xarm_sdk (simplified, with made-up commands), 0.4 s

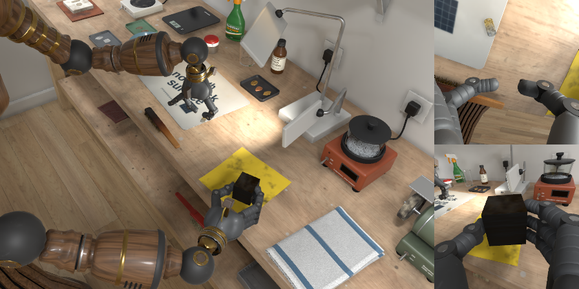R 695 121 1024, 34 94 -9, 94 -34 0, 44, tips 0 -32 145, 23 30 146, 0 30 147, -23 30 146. L 530 456 962, 6 2 -100, 87 -50 4, 22, tips 0 23 128, 23 -100 132, 0 -17 130, -23 -102 130. Camera 682 -499 1820, -7 70 -72, 99 14 4
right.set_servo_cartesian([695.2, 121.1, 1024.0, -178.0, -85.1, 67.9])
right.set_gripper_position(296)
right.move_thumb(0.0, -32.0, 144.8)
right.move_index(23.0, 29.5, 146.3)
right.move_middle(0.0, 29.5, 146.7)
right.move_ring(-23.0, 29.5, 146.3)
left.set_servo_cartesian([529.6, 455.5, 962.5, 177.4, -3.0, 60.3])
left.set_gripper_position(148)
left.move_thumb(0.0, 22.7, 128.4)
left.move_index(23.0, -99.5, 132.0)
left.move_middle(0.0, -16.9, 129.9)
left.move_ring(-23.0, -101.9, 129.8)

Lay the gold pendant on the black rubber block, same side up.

right.set_servo_cartesian([695.2, 121.0, 1024.4, -178.0, -85.1, 67.9])
right.set_gripper_position(194)
right.move_thumb(0.0, -19.0, 141.8)
right.move_index(23.0, 22.4, 144.6)
right.move_middle(0.0, 21.6, 145.2)
right.move_ring(-23.0, 22.5, 145.1)
left.set_servo_cartesian([531.2, 512.4, 930.9, 179.4, -0.4, 74.9])
left.set_gripper_position(145)
left.move_thumb(0.0, 20.7, 129.4)
left.move_index(23.0, -103.5, 128.0)
left.move_middle(0.0, -18.9, 130.9)
left.move_ring(-23.0, -101.3, 129.8)
